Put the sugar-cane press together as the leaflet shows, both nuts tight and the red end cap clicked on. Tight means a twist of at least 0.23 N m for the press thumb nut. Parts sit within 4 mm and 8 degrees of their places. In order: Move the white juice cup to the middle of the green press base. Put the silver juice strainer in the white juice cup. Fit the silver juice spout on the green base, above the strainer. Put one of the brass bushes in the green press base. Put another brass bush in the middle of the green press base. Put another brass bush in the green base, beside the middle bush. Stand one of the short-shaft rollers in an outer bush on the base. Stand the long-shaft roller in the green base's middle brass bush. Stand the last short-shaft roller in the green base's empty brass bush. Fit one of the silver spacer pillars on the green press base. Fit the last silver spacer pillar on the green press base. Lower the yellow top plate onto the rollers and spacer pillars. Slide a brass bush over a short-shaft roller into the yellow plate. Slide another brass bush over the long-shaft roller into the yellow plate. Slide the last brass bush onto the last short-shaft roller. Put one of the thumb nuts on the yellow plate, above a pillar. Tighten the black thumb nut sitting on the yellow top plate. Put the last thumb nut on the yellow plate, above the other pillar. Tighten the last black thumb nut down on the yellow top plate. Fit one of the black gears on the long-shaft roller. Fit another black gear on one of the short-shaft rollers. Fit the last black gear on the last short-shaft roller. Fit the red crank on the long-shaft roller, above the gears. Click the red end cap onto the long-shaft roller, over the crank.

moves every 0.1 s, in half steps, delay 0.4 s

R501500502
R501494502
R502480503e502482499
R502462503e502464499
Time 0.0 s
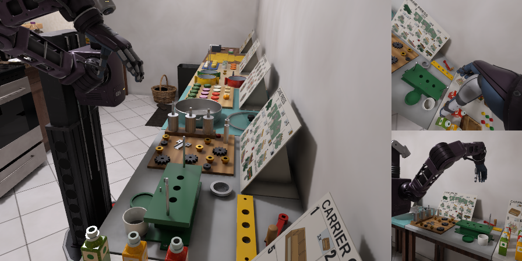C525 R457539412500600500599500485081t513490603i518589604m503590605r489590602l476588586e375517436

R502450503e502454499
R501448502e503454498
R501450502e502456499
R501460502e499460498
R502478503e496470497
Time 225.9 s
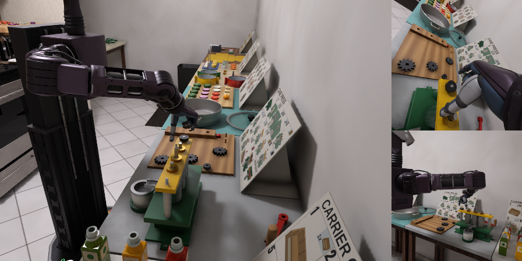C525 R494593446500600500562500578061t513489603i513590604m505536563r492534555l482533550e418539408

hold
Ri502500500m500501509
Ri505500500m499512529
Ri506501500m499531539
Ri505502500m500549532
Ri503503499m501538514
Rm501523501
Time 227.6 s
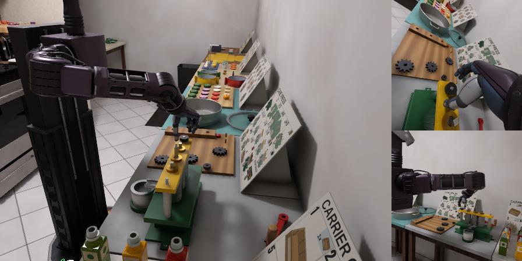C525 R494595446500600500563500578053t513507604i520573606m505574605r492534555l482533550e419540408

R499502503t500506500i500497500m500498500r500500499
Rt500502500i500499500m500499500r500501500
Rt500505499i500496499m500497499r500500499
Rt500499500i500501500m500500501r500500501
Ri500501500m500500501
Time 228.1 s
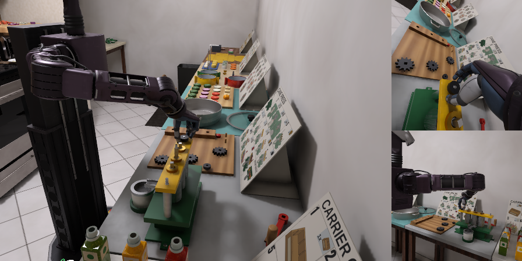C525 R494597446500600500563500578038t513514605i520564606m505564605r492534555l482533550e419541408

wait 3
R498498501498500501500
Rt500506500i500494500m500494499
Rt500511500i500489500
Rt500508500i500492500m500494500
Rt500499500i500494500m500495500
Rt500503499i499497499m500499500
Rt501514496i499493498m500496498r500500498l500500499
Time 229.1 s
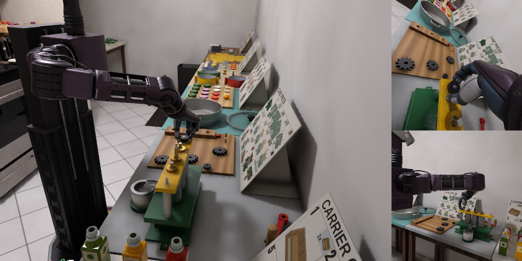C525 R494597446500600500563500578032t513517605i520561605m505561606r492534556l482533550e419541409

R497500502t502525492i498489496m500492496l501500498
Rt503530489i498486495m499489495r500500497
Rl501500498
Ri498485495r500500498l501500498
Rt502527490r500500498
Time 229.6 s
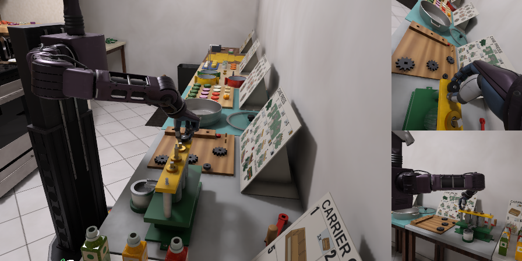C525 R494597446500600499563500578023t513520605i520555606m505556605r492534555l482533549e419541408

Rr500500498l500500498
hold
Rr500500498l500500498
hold
Rr500500498l500501499
R500498504
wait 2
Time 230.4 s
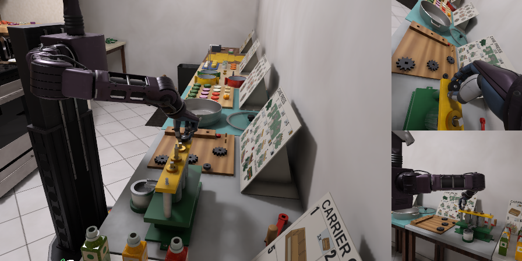C525 R494597446500600500563500578021t513522604i520555605m504556605r492533549l482533544e419541408

R500498504500516500500r500501499l500501499
R500498504500532500500
R499496503500538500500e486470496
R499498503500540500500
R499498503500540500500m500488495r500501499
R499498503500540500500
R499498503500540500500
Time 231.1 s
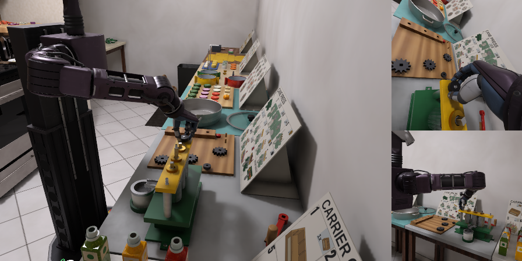C525 R494597446500600500573501568021t511522604i521554605m504556605r492534548l482535543e418540408

R499498503500540500500
R499498503500540500500e499490503
R499498503500542500500
R499498503500542500500t505520494i498490497m500492497r499501499
R499498503498540501500
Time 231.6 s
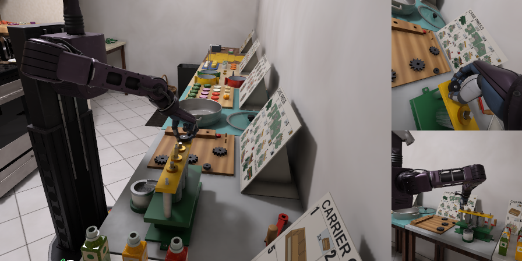C525 R494597446500600500592500538021t511522604i521554605m505556605r492535547l482535543e416531409

R499498503500540500500
R499498503499540498500
R499498503499540498500
R499498503500540500500
R497498504500540500500
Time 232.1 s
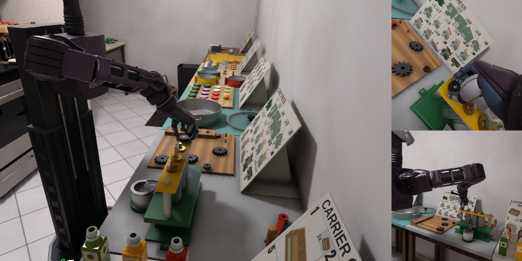C525 R494597446499600500600501499021t512522604i521554606m505556605r491536547l482535543e418530410

R497498504498540501500
R499498503498540501500e527492519
R499498503500538500500t504521493i498488496m500491496e526482522
R497498504500524500500
hold
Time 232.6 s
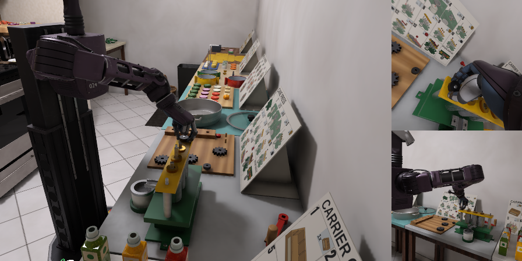C525 R494597446500600500594500467021t512522604i521555606m505556605r491536547l482535543e422531412

hold
R497496504t503516496i498491498m500493498
Rt501505499i499497499m500498499
Rt500499500i500501500m500501500
R499496503t500497500i500503500m500503500
Rt500495500i500504500m500504500
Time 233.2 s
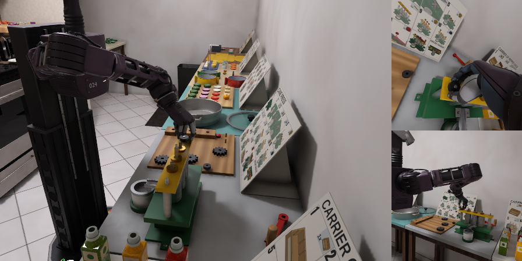C525 R494597446500600500585500447021t512522604i521555606m505557605r491536547l482535543e426529416

Rt500493500i499509499m500508500r500499503l500500502
Rt500495500i499507499m500504500l500499503
Ri499504500r500498506l501498505
Rt501500500r500499503
Ri500499500l500500503
Rr500500502l500500501
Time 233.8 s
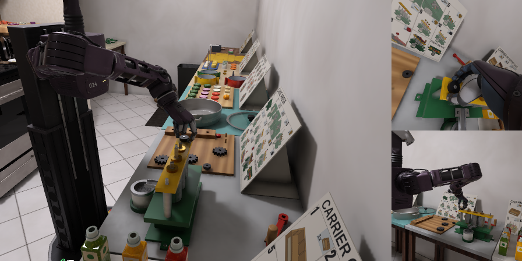C525 R494597446500600500585500448035t512516605i520563605m505564605r491535548l482535544e426528416

Rl500500502
R499498503500496500500
R499500503500470500500r500500502
R499500503500440500500
R497500502500418500500e454500471
R497500502500410500500
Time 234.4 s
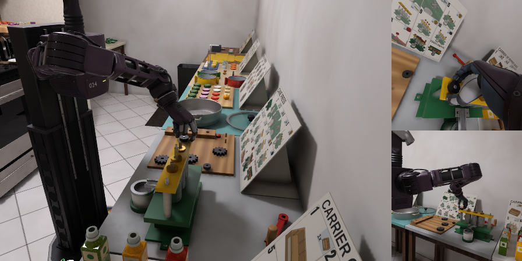C525 R494597446500600500585500448037t513515605i520564605m505564605r491534554l482533549e426528416

R499498503500414500500
R501498502502422499500
R503498501502426499500e488530486
R501500502501426497500e493562483
R498500501501426497500
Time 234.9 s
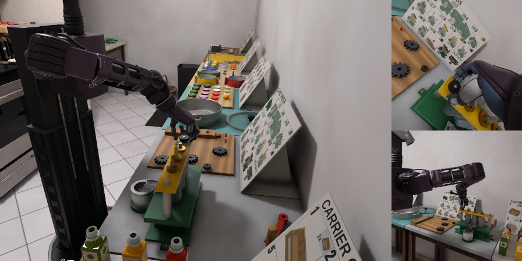C525 R493597446499600499600501506037t513515605i520564605m505564605r491534555l482533550e419529411

R499500503502436499500
R500498504500450500500
R500498504500472500500
hold
hold
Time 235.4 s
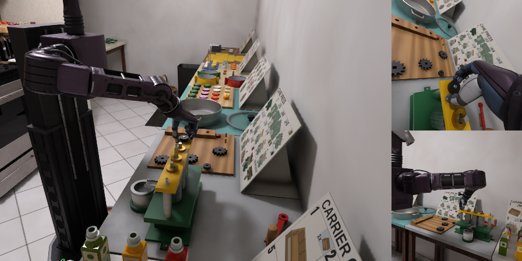C525 R494597446500600500575500566037t513515605i520564605m505564605r491534555l482533550e416538408

hold
hold
R499500503497498499500
Rt500506500i500494500m500494500
Rt500512500i500488500m500488500
R499500503t500509500i500491500m500491500
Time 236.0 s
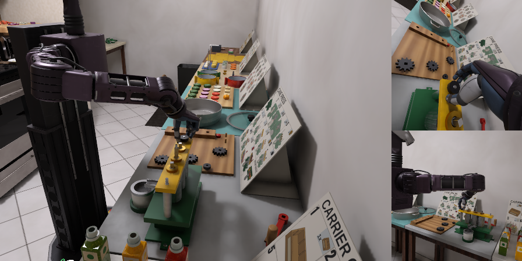C525 R494597446500600501563500578037t513515605i520564605m505564605r491534555l482533550e419542408

Rt500507498i500498499m500498499
Rt501516495i499496498m500495497r500500498l501500498
Rt502526490i498491496m500491495
Ri498489497m500490496r500500497
Rt502525491i498488497m499488496l501500498
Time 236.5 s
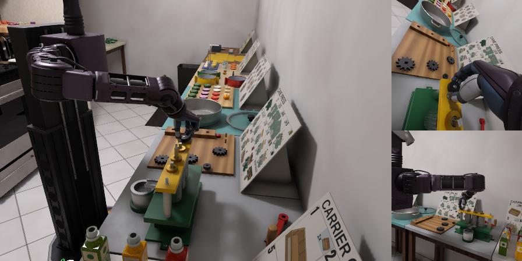C525 R494597446500600499562500578024t513520605i520556606m505556606r491534555l482533550e419542408

Rr500500498
Rr500500498l500500498
Rm500488495r500500498l500500498
R501498502500504500500
R501498502500516500500t503526490r500500498l500501498
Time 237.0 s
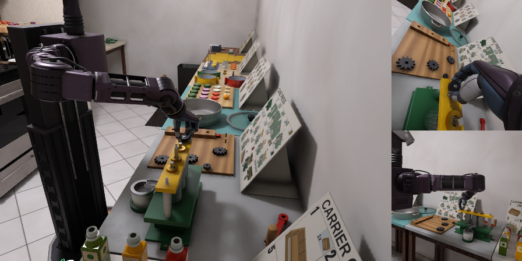C525 R494598446500600499562500578022t513522604i519556605m505556605r492534552l483533547e419542408

R499498503500530500500
R500498504500538500500
R500498504500540500500i499488496r500501499l500501499
R499498503499540498500
R499498503499540498500
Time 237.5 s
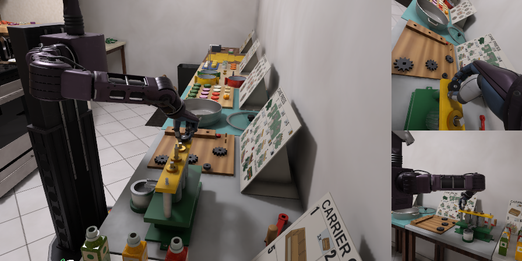C525 R494598446500600500568500574021t513522604i519556605m505556605r492533549l482534545e418542408

R499498503500540500500
R500498504500540500500t502525490r500501499l500500499e504472507
R499498503500540500500
R499498503500542500500
R501498502500542500500
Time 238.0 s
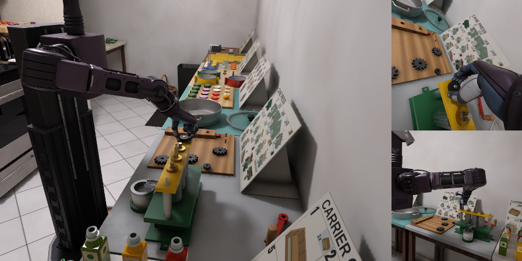C525 R494598446500600499591500542021t513522604i520556605m505556605r492534548l482535544e416535408

R501498502500540500500
R499498503500540500500
R499498503500540500500
R499498503500540500500
R499498503500540500500e518496511
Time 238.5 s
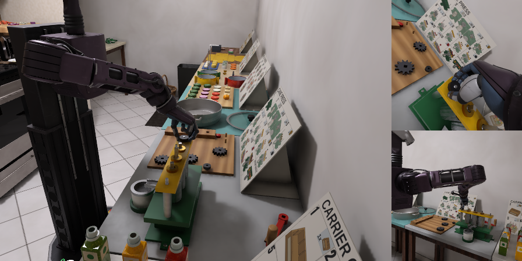C525 R494598446500600499600500507021t512522604i520556605m505556605r492535547l481535543e417532409

R499498503500540500500
R499498503500540500500
R499498503500540500500
R499498503500538500500
R499498503498524501500
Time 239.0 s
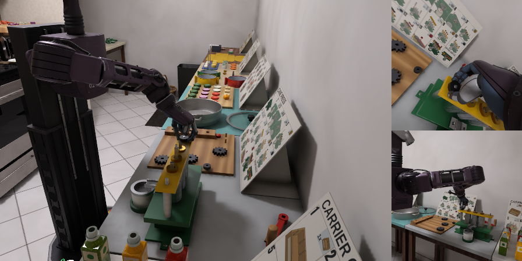C525 R494598446500600500597500474021t512522604i520556605m505557605r492535547l481535543e420532411

hold
hold
Rt503519494i499492498m500491497r500501500
R499496503t501507498i499497499m500497499
Rt500499500i500501500m500501500r500499500
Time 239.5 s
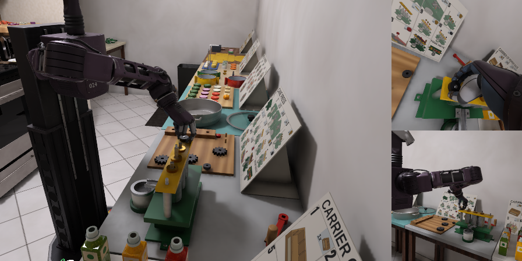C525 R494598446500600499585500448021t512522604i520556605m505557605r492535547l481535543e426532414

Rt500497500i500503500m500503500r500499500
Rt500496500i500505500m500505500
Rt500493500i500508500m500507500r500499503l500500502
Rt500495500i500505500m500504500l500499502
Rr500499506l501498505
Rl501499503
hold
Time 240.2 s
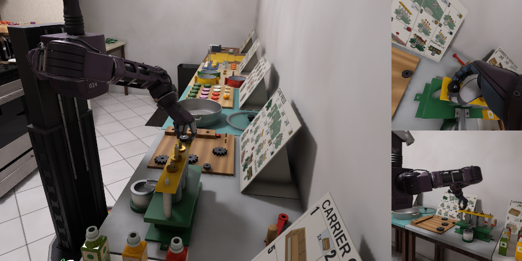C525 R494597446500600499585500448028t512519604i520559605m505560605r492535547l481535543e426532414

R499498503500496500500r500500502l500500501
R499498503500470500500l500500501e479494487
R499500503500440500500r500500502l500500501
R497500502500420500500l500500501
R497500502502410499500l500500501e456500474
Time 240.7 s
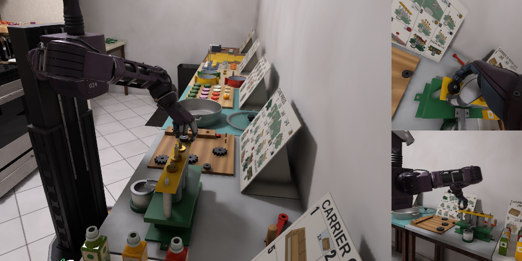C525 R494597446500600499586500448037t512514604i520564605m505564605r492534554l482533547e426532414

R498500501502414499500l500500502
R501498502502420499500
R501498502500424500500
R501498502499426498500e497544490
R501498502501428497500
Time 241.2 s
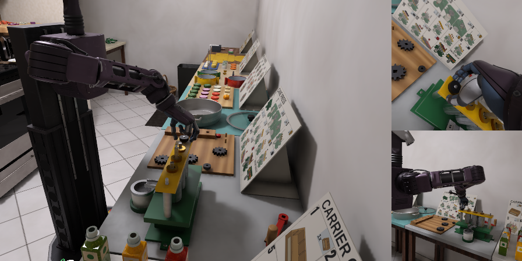C525 R493598446500600500600500506038t512514604i520564605m505564605r492534556l482533549e417532409

R499500503502436499500
R500498504500452500500
R498498505500472500500
hold
hold
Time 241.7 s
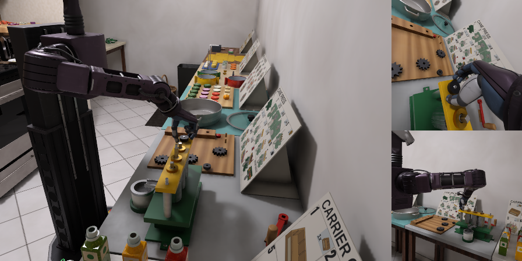C525 R494597446501600500575500566038t512514604i520564605m505564605r492534556l482533550e417541408

hold
hold
R501500502
R501500502498500501500t500506500i500495500m500494500
Rt500512500i500488500m500488500
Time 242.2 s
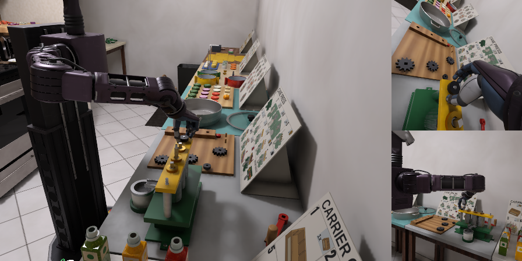C525 R494597446500600500563499578038t512514604i520564605m505564605r492534556l482533550e418543408

Rm500489500
Rt501502500i499499500m500499500
Rt501512496i499498498m500497497r500500498l501500498
Rt502522493i498493497m499492495
Rt503525491i498489497m499489495r500500497
Rt503524492i498487497m500488496l500500498
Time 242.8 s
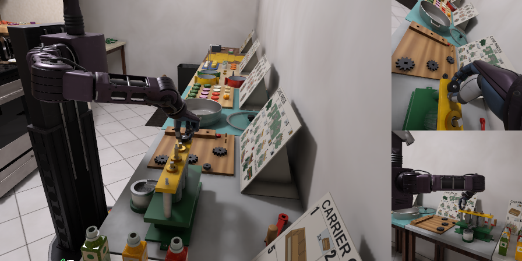C525 R494597446500600500563500578024t512520605i521556606m505556606r492534556l482533550e419543408

R500498504m500488496r500500498
Rt502524491i499487496r500500498l500500498
Rt502525491r500500498l500500498
R499498503500502500500r500500498
R499498503500516500500
R499498503499530498500r500500498l500501498
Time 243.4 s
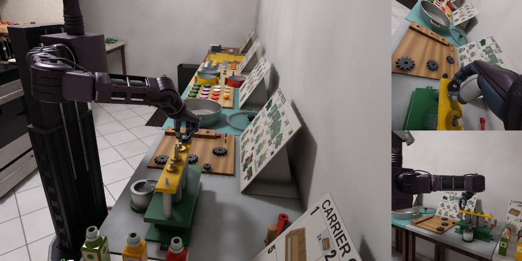C525 R494598446500600500563500578022t512522604i519556605m505555605r492533552l482533547e419543408

R499498503499538498500
R499498503500540500500
R499498503500540500500t505525491i498489497r499501499l500501499e494466501
R499498503500540500500
R499498503500540500500
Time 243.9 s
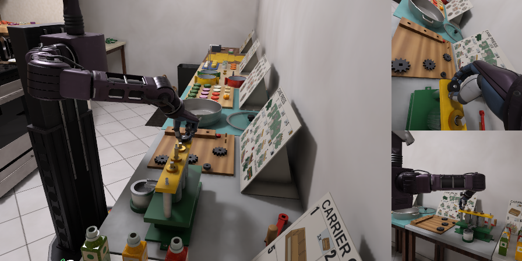C525 R494598446500600500575500566021t510522604i520556605m505555605r492533549l482534544e417540407

R501498502500540500500
R502498503500540500500r500501499
R500498504500540500500
R500498504500542500500
R499498503500542500500
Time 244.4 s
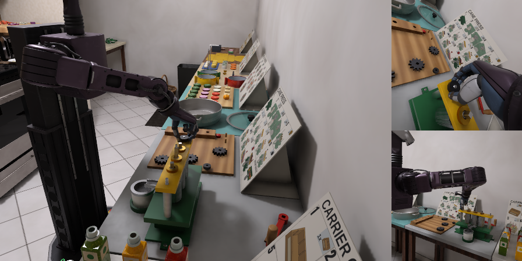C525 R494598446500600500593500538021t511522604i520556605m505555605r491534548l482535543e416534408

R499498503500540500500
R499498503500540500500
R500498504500540500500
R500498504500540500500e521496513
R501498502500540500500t506525490r500501499
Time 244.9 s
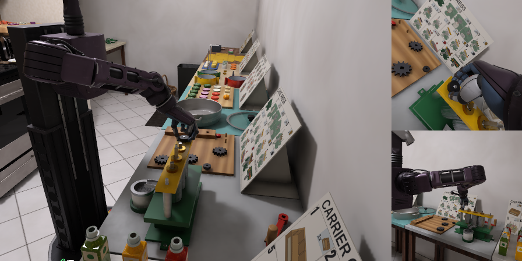C525 R494598446500600500600500499021t511522604i520556605m505555605r491535547l482535543e418532409

R501498502498540501500
R499498503498540501500
R499498503500538500500
R501498502500526500500t507525491i498489496
hold
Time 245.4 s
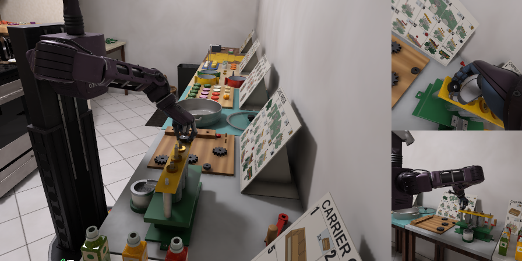C525 R494598446500600500593500464021t510522604i520556605m505555605r492536547l482535543e423532412

hold
Rt506520494i499492498m500492497
R499496503t502507498i500497499m500497499
Rt500499500i500501500m500501500
Rt500497500i500503500m500503500
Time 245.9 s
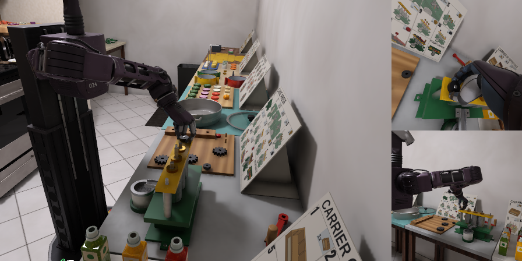C525 R494598446500600500585500448021t510522604i520555605m505555605r492536547l482535543e426532414

Rt500495500i500505500m500505500
Rt502493500i500508500m500507500r500499503l500498502
Rt503495500i500505500l501498503
Rt503498500r500498506l500499504
Rr500499503l500500503
Rl500500502
Rr500500502
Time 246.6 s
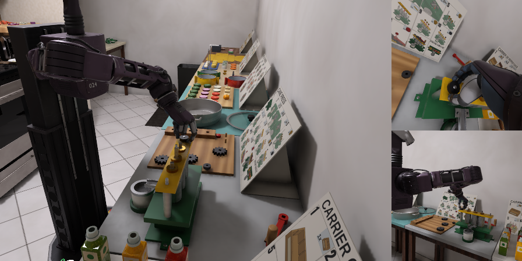C525 R494597446500600500585500447032t510516604i520561605m505561605r492536547l482535543e426532414

Rl500500501
R499500503500494500500i500501500l500500501
R499500503500470500500r500500502l500500501e482496489
R499498503500440500500l501500501
R499498503500420500500
R497500502500412500500l501500501e459498477
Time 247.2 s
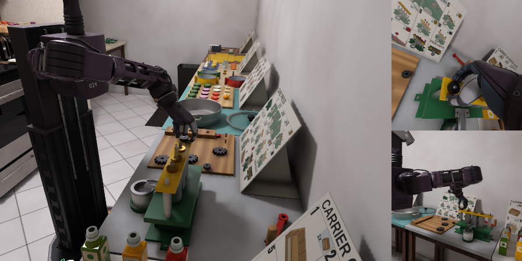C525 R494597446500600500585500447037t512514604i520563605m505564605r492534553l482533548e426532414

R499500503500412500500
R499498503502418499500
R501498502502424499500
R501498502502424499500e500550491
R501498502499426498500
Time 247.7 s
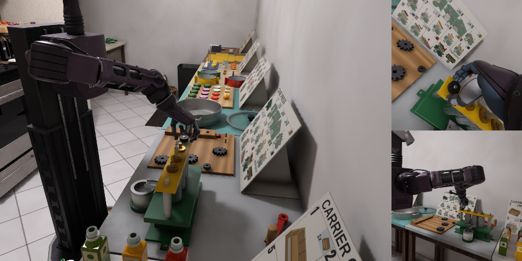C525 R494598446499600499600501498038t512514604i520564605m505564605r492534555l482533549e418532410

R499500503502436499500
R498498505502452499500
R498500505500474500500
hold
hold
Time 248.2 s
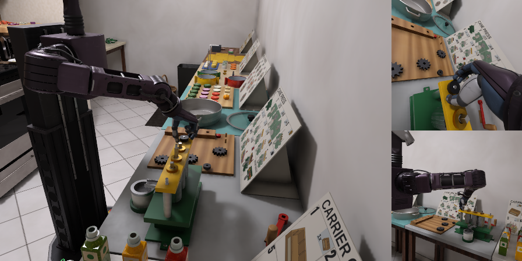C525 R494597446500600499578500562038t512514604i520564605m505564605r492534555l482533550e417539408

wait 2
R499498503
Rt500505500i500495500m500494500
R498498501t500511500i500489500m500488500
Rt500511500i500489500
Rt500501501i500496500m500495500
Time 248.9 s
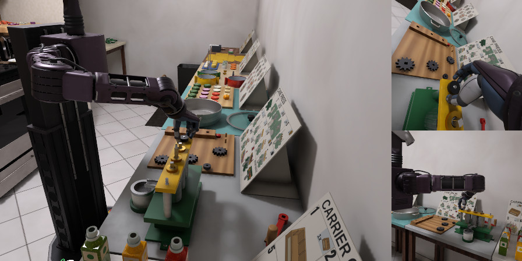C525 R494598446500600500563500578038t512514604i520564605m505564605r492534555l482533550e419543408

Rt501503500m500497499
Rt502514496i499494498m500493496r500500498l500500499
Rt502524492i498489497m500488495l500500498
Rt503526490i498488496m499487494r500500497
Rt503526490i498486496m499485494l500500498
Rr500500498l501500498
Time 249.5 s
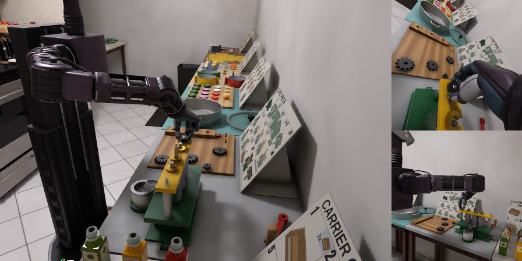C525 R494597446500600500563500578023t513520605i520556605m505555606r492534555l482533550e419543408

Rr500500498
Rr500500498l500500498
hold
R499498503500502500500r500500498l500500498
R499498503500516500500
R497498504499530498500
R497498504499538498500t505526490m500487494r500501498l500501499
R499498503500540500500
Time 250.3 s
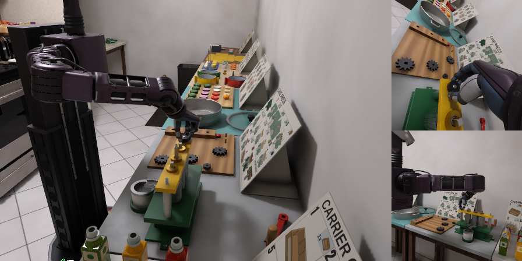C525 R494597446500600500563500578021t512521604i521555605m505554605r492534550l482533545e419543408

R499498503500540500500e497468502
R499498503500540500500t508527491m499486494r499501499l500501499
R499498503500542500500
R499498503500542500500t510527490m499485494r500501499
R499498503500542500500
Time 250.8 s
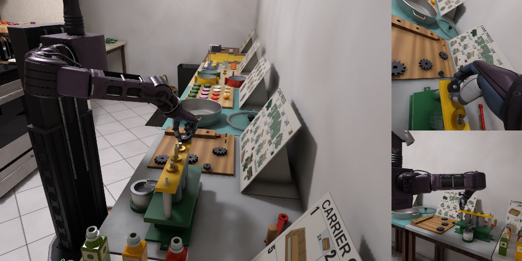C525 R494597446500600500580500560021t509521604i521554605m505555605r492534548l482534543e416539407

R499498503500542500500
R499498503500542500500t512527490r500501500
R500498500500540500500
R500498500500530500500
R500498500500520500500
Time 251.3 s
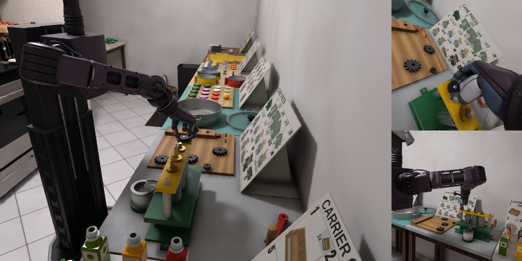C525 R494597446501600500597499525021t508521604i521554605m506556606r492535547l482535543e416532408

R500500500500516500500
R499500498500516500500t512527489i497490496m498484492
R499498498498516501500
R499498498499516503500e508490507
R499498498501514502500
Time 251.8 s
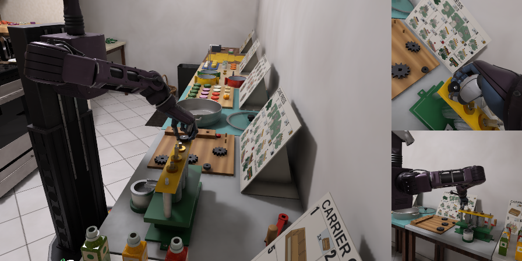C525 R494597447501600500600499500020t510521604i521553605m506556606r492536547l482535543e417533409

R499498498500514500500
R498498501500498500500
hold
hold
hold
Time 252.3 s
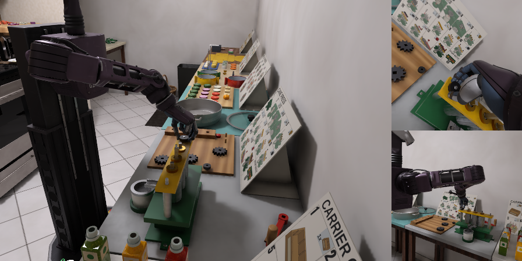C525 R494597447500600500599500488020t512522604i520553605m505556606r492536547l482535543e419532410

hold
Rt506517495i498493498m500489496
Rt501504499i500498499m500497499
R498496501t500498500i500502500m500501500
Rt501497500i500504500m500503500
Rt501494500i500507500m500506500r500500501l500500501
Rt500492500i500510500m500509499r500499504l500499503
Rt500495500m500506499r500499503l501498503
